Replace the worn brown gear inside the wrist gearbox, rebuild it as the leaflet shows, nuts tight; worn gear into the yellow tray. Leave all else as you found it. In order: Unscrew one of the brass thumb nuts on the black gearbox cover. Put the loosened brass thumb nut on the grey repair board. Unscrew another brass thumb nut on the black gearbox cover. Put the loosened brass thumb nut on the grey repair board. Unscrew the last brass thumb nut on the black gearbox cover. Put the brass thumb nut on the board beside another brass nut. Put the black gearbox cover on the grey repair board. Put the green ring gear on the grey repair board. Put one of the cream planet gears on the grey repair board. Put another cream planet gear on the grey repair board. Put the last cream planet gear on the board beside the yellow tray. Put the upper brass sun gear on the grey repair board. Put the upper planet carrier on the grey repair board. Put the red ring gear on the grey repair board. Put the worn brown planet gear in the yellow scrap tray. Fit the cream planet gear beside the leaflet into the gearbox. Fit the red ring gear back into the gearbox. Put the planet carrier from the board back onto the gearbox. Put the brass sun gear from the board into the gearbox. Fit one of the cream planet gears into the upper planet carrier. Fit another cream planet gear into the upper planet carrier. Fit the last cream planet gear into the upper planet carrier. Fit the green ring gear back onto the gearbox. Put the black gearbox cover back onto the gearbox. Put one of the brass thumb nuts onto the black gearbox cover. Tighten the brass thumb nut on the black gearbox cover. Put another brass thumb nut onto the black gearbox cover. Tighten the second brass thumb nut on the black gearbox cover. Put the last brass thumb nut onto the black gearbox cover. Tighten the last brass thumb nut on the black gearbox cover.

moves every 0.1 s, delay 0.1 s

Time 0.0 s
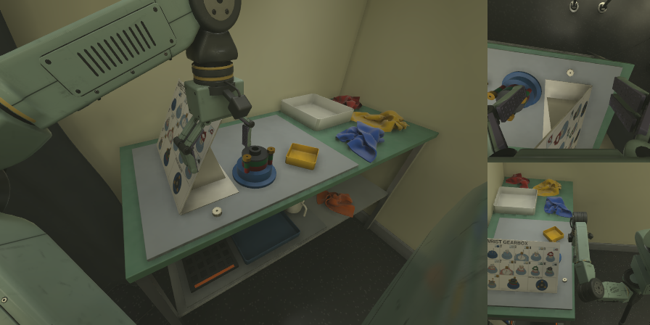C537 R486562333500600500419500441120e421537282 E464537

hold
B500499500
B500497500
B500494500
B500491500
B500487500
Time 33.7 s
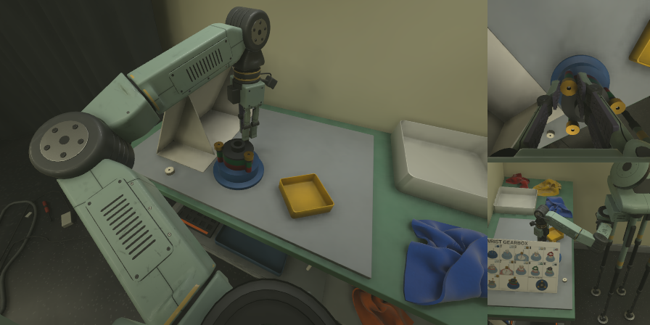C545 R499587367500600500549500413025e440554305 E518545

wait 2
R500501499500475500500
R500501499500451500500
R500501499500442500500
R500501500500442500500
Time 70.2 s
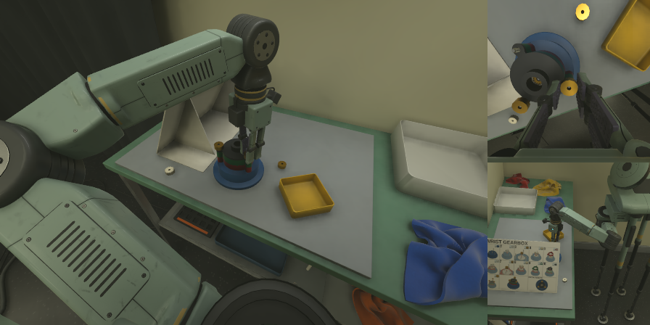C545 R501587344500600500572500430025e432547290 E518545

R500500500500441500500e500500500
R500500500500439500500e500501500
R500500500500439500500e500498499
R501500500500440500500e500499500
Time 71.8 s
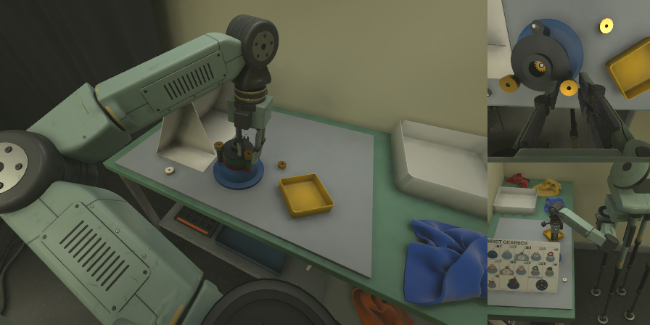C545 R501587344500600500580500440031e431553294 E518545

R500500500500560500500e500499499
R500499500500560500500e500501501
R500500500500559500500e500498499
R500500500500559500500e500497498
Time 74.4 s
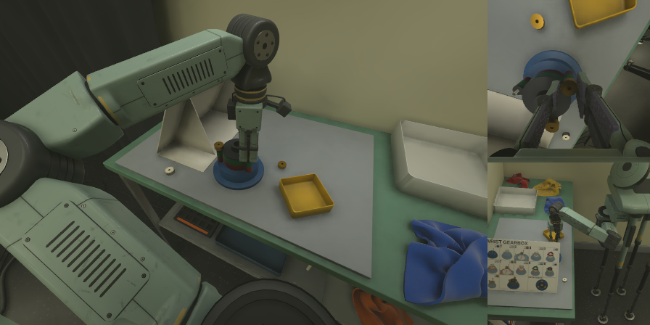C545 R501587344500600500513500401025e432547290 E518545

R500500499500440500500e500500500
R500500499500439500500e500502501
R500500499500439500500e500500500
R500500499500440500500e500498499
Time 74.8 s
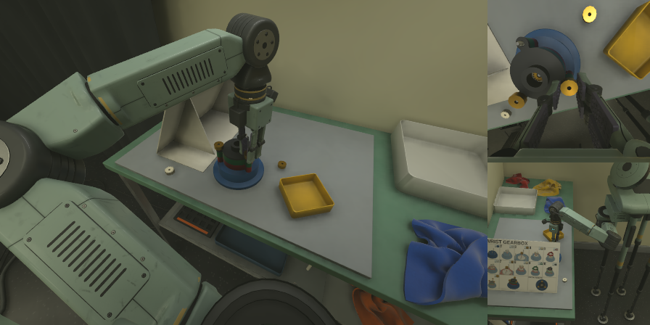C545 R501587344500600500586500449025e432547290 E518545

R501500500500441500500e500501501
R501500500500441500500e500501501
R501500500500439499500e500498498
R501500500500439499500e500499499
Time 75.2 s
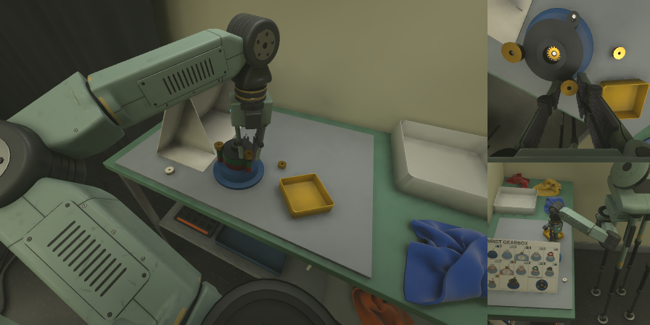C545 R501587344500600500594500535025e432546289 E518545

R501500500500444500510e500500500
R500500500500461500506
R500500500500486500500
R500500500500517500500e498512507
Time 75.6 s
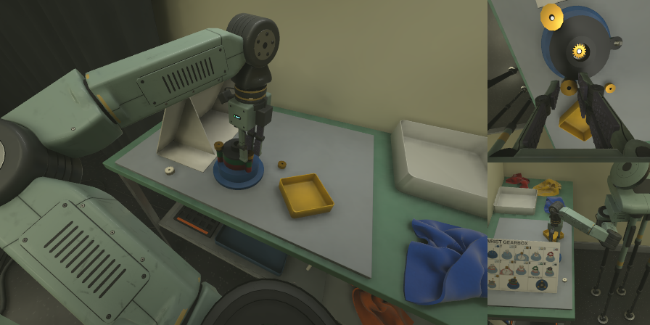C545 R501587344500600500561500579031e432545289 E518545

R500500501500543500500
R500500501500555500500e497521512
R500500500500558500500e499510506
R500500499500556500500e500500500
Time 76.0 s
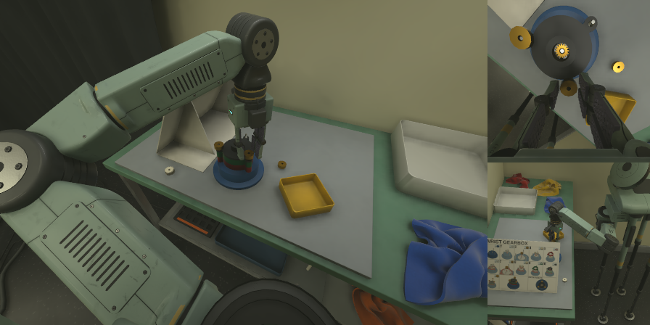C545 R501587344500600500598500518031e431552293 E518545

R500501500500555500500e500501501
R500500500500555500500e500502501
R500500500500557500500e501497499
R500500500500556500500e501495498
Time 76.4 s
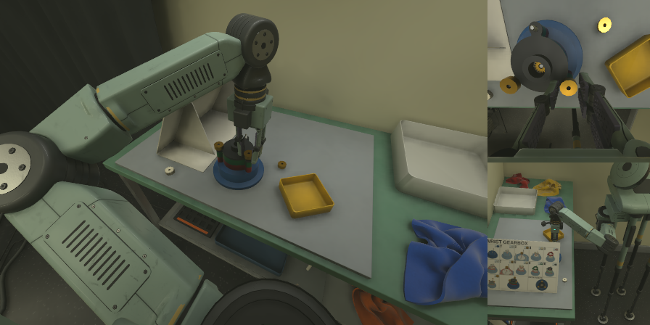C545 R501587344500600500579500438031e431552293 E518545

R500500500500556500500e500500500
R500500500500557500500e500500500
R500500500500556500500e500500500
R500500500500556500500e500500500
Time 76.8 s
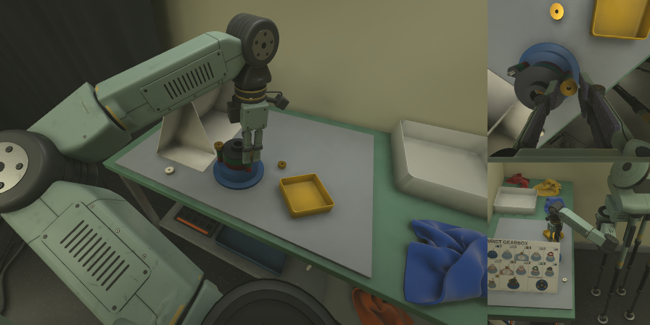C545 R501587344500600500507500400031e431552293 E518545

R500500500500553500485e500503502
R500500500500536500500e500503502
R500500500500517500500
R500500500500506500500
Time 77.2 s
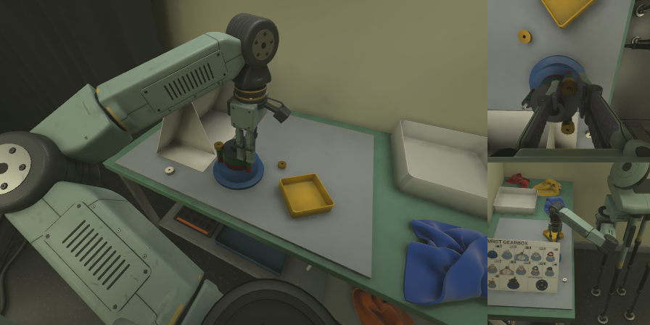C545 R501587344500600500454500411025e431553294 E518545

hold
hold
R500500499500476500500
R500500499500452500500
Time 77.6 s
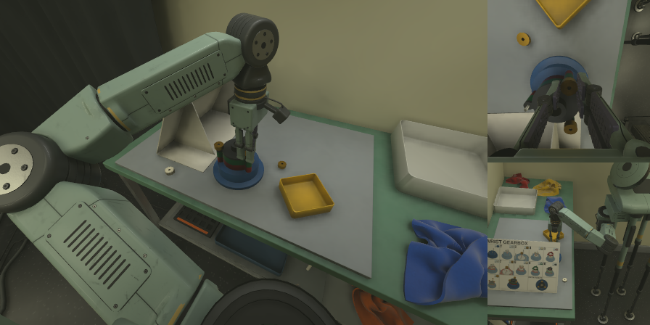C545 R501587344500600500456500410024e431553294 E518545

R500500499500443500500e503478487
R500500499500442500500e502487492
R501500499500442500500e501498499
R501500500500442500500e500502502
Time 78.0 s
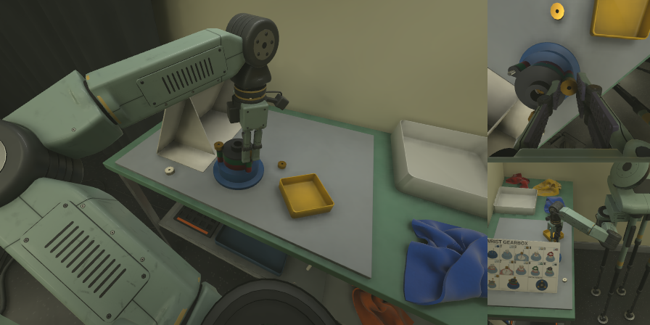C545 R501587344500600500539500408024e432546289 E518545

R501500500500443500500e500499500
R501500500500442500500e500500500
R501500500500443500500e499504502
R501500500500443500500e500501501
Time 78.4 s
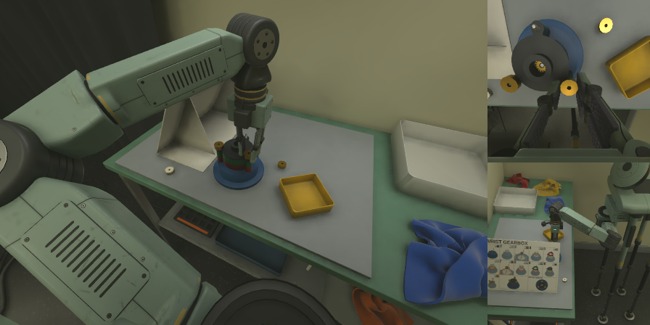C545 R501587344500600500595500469024e432546289 E518545

R501501500500443500500e500499499
R500501500500443500500e499502501
R500501501500443500500e499503501
R500500501500446500500e500501501
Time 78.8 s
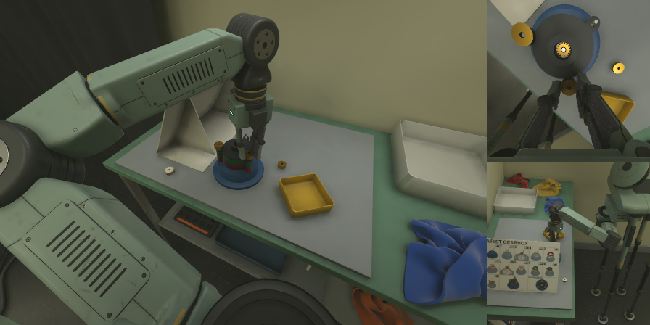C545 R501587344500600500580500560024e432546290 E518545

R500499500500466500500
R500498500
hold
R500499500500500500500
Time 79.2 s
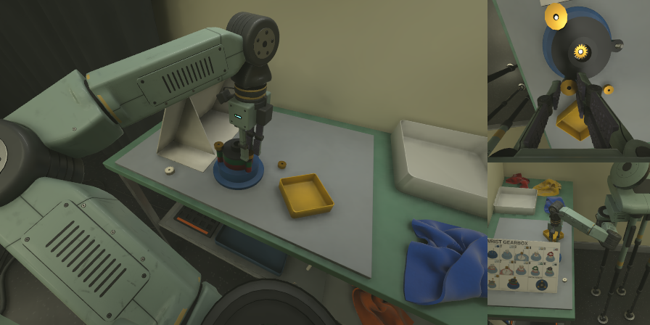C545 R501586344500600500558500581024e432546289 E518545

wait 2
R500493500
R500486501500502500500
R503480504500511500500
R507480510500521500500
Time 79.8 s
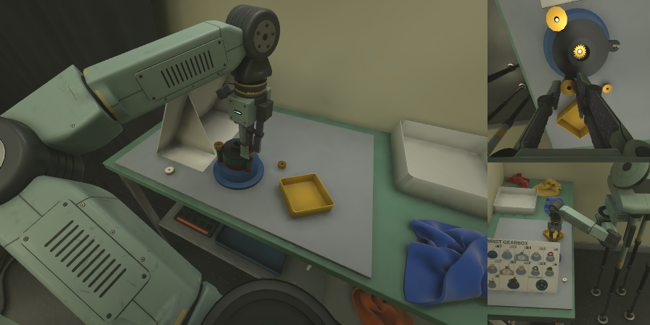C545 R501582345500600500561500579024e433544291 E518545

R512488520500534500500
R518500529500545500500
R525513539500549500500
R531520547501551500500e532512541
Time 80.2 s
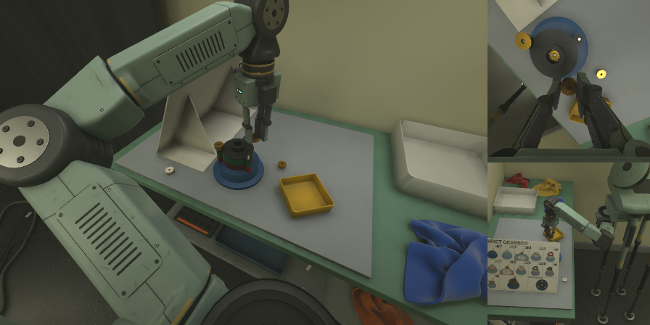C545 R507579354500600499593500536024e442550305 E518545

R533526552501551500500e536512539
R534529553502551500500e538514537
R534533553502551499500e539513533
R532534551502550499500e539515529
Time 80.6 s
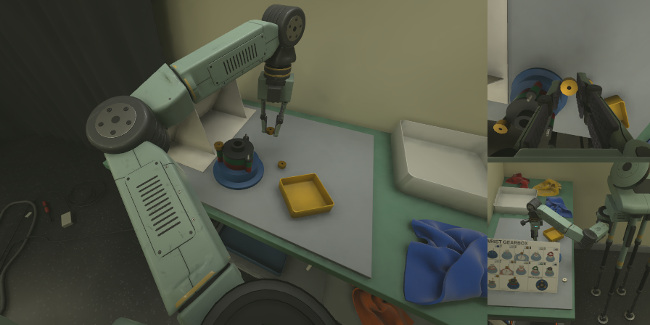C545 R521590376500600498592500462024e459555322 E518545

R527533543502550499500
R522533535502549500500
R515530524502541500500
R509525515501529499500
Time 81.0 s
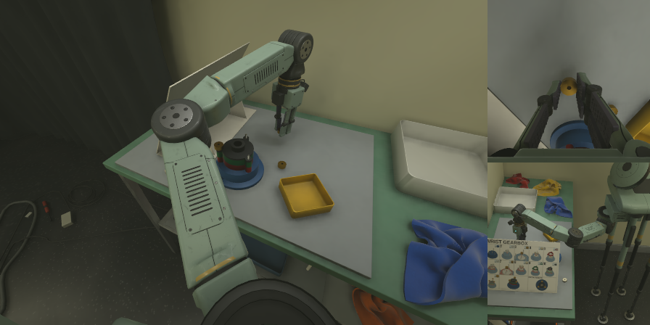C545 R532604393500600499544499410024e472563331 E518545

R503516507501515499500
R501509502
R500504500
hold
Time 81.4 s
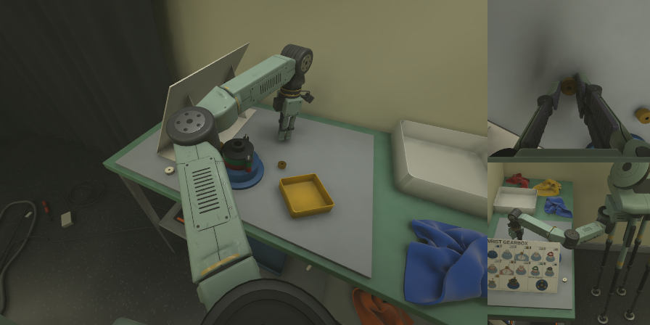C545 R534611396500600500526500403024e472566332 E518545

hold
R500501500500500500512
hold
hold
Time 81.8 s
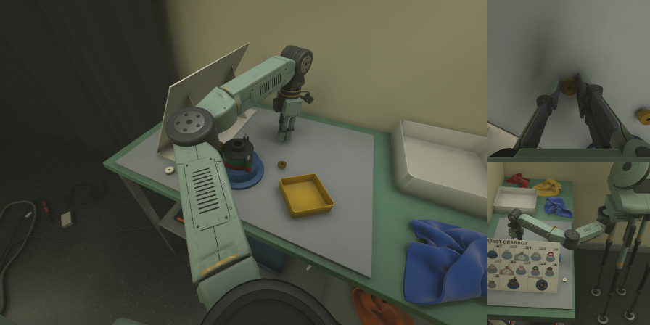C545 R534611396500600500526500403029e472566332 E518545

hold
R500495500
R500486500
R495477496500506500500
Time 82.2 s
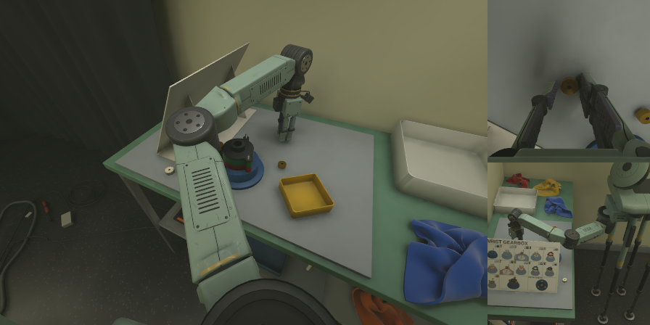C545 R534608396500600500526500403036e473565331 E518545

R487471490500516500500
R476469482500530500497e478478485
R466468474500543500500e467478478
R459469469500550500500
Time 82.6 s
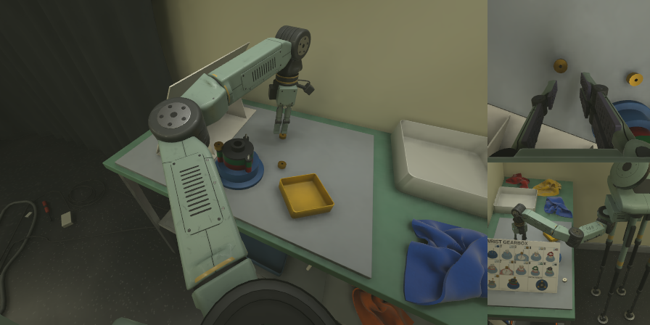C545 R524595388500600501483501401033e463557325 E518545

R459471469499552500500e463489473
R459475469499553501500e465485470
R458478467499554501500e465490469
R458484467499553500500e466492466
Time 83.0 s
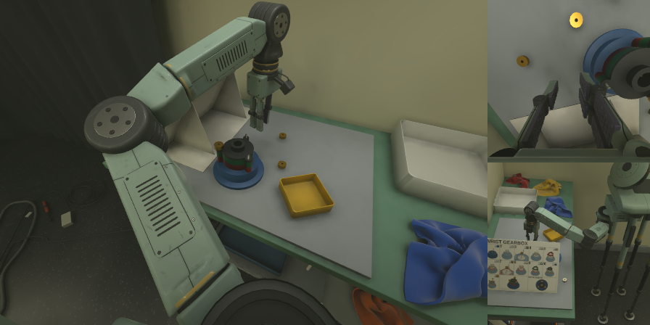C545 R509585376500600501425500434033e451553316 E518545

R459490469499552500500e468494464
R458494468499554501500e468498462
R459498468499552500500e470503464
R463501472499546500500e475503466
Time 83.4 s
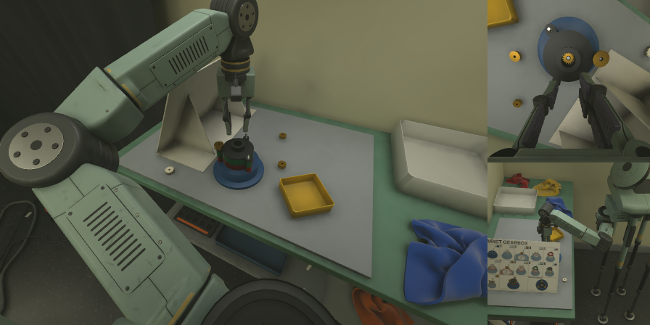C545 R488581361500600501401500517033e433552296 E518545

R471503478499536501500e482507475
R482502486499523501500e489509487
R493501494499510500500e495505495
hold
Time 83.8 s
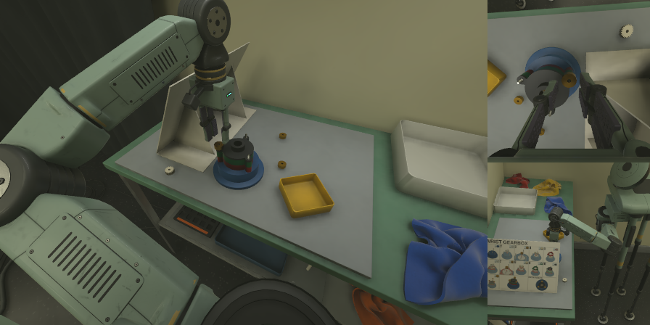C545 R480582354500600501414500551033e428554289 E518545

R500501500
hold
hold
R500505500500497500500
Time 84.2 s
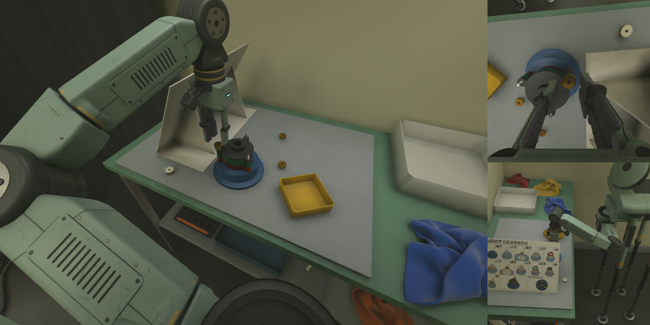C545 R480582354500600500414500551033e428554289 E518545

R500511500500495500500
R500514500
R500514500
R500510500
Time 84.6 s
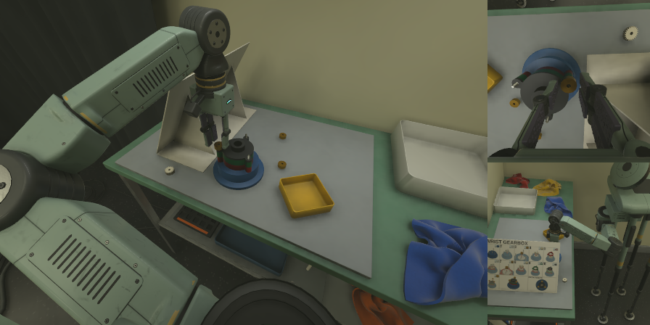C545 R480587354500600500412500547033e426556288 E518545

hold
hold
R500499500500500500483
hold
hold
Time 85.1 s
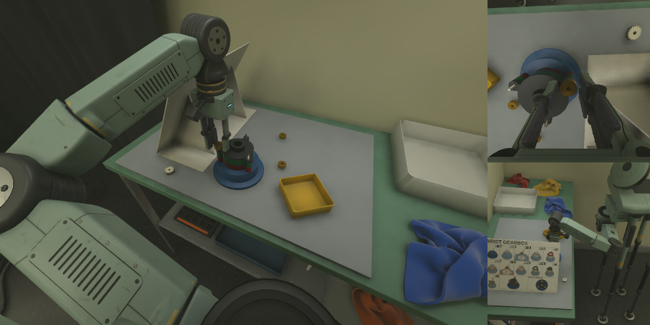C545 R480588354500600500412500547033e426557288 E518545

hold
hold
hold
hold
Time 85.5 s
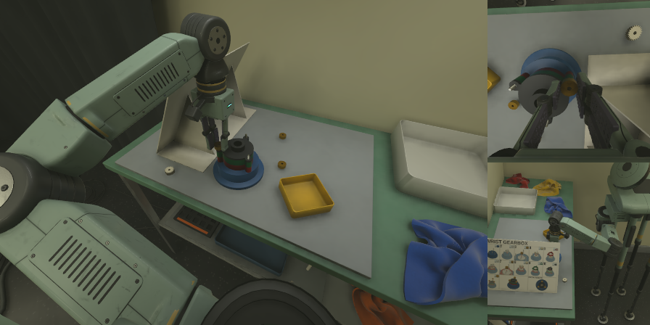C545 R480588354500600500412500547025e426557288 E518545

hold
hold
hold
R500500501500475500500
R500500501500450500500
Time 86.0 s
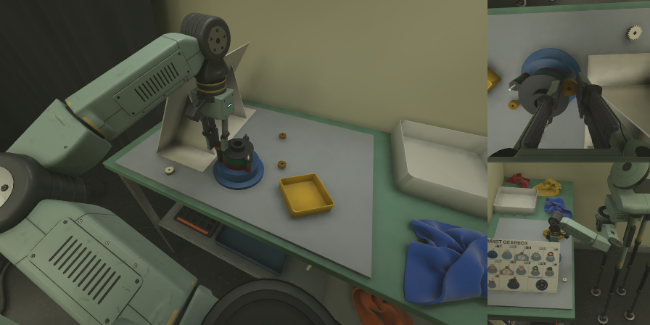C545 R480588354500600500412500547024e426557288 E518545

R499500501500441500500e504476488
R499500500500439500500
R499500500500438500500e503488495
R499500500500440500500e501498500
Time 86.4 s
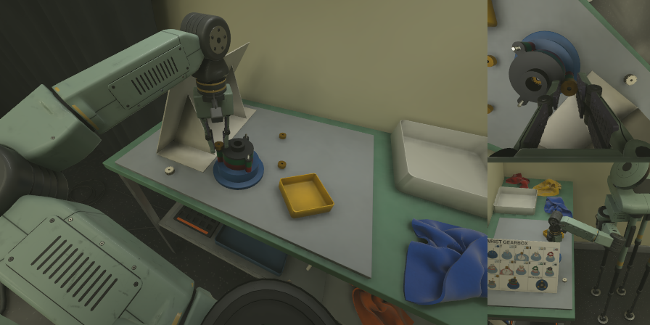C545 R480588354500600500409500459024e428548284 E518545

R499500500500440500500e500499500
R499500500500439500500e500502502
R499500500499440500500e500500500
R499500499499440500500e500501500
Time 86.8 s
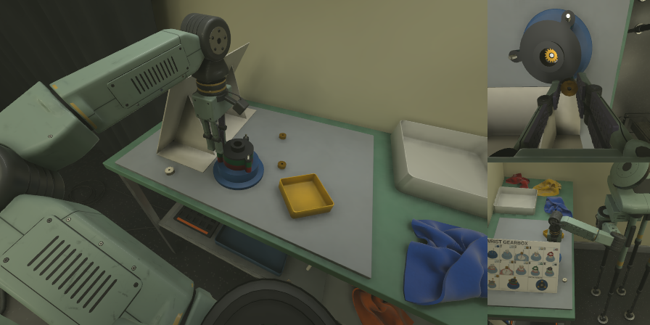C545 R480588355500600500475500403024e428548284 E518545

R499500499500439500500e500500500
R500500499499443500510e500500501
R500500499499462500507
R500500499500486500500
